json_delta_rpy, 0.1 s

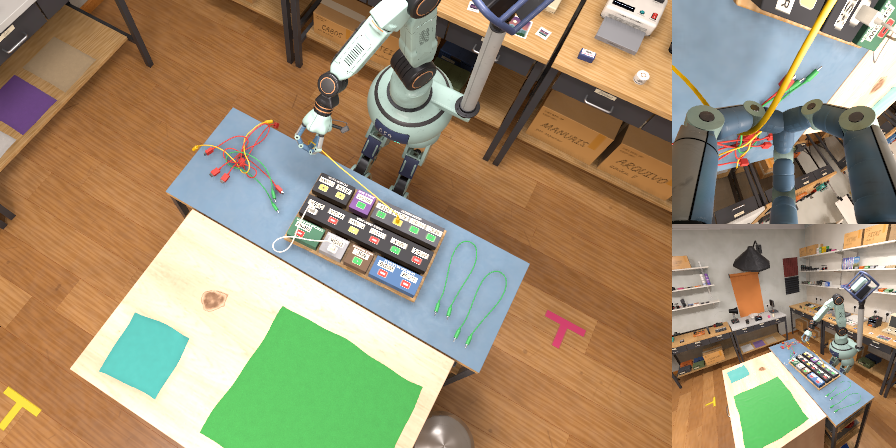R 385 -157 148, 54 -4 -84, 84 -6 54, 0, tips 0 -6 132, 5 2 133, -5 2 133. Base. Camera 1095 351 1626, -34 -18 -92, -52 85 2

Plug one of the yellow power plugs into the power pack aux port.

{"arm": {"position": {"x": 0.8, "y": -1.5, "z": -1.5}, "grip": 0.20}}
